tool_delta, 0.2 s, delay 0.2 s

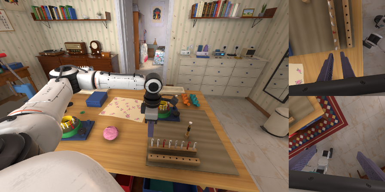R 434 190 -16, 0 100 0, 70 0 -72, 128. L 30 435 379, -1 100 0, -11 0 -99, 22. Base. Head 46 32. Camera 572, 0 52 85, 100 0 0

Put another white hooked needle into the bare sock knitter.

R500499499500500500500 L518503527500501500500 B500500500 E499500
